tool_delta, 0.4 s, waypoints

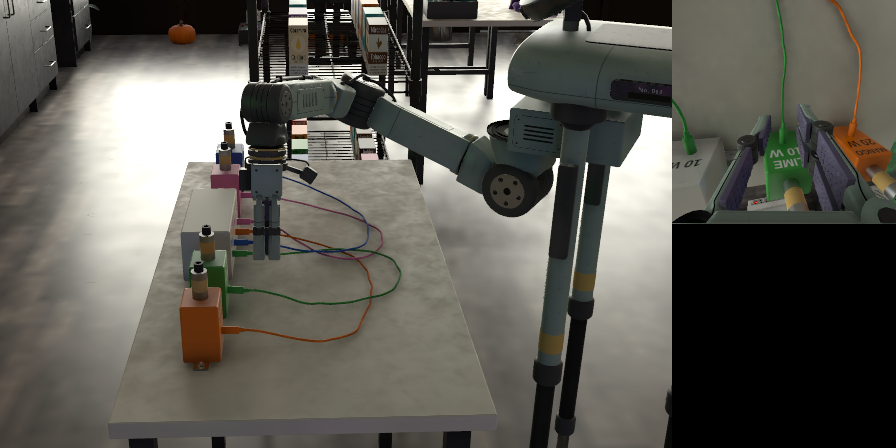R -117 679 1456, -1 98 -21, 6 -21 -98, 30. Base. Camera 793, 0 40 92, 100 0 0

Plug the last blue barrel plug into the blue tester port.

R477499523499500500500
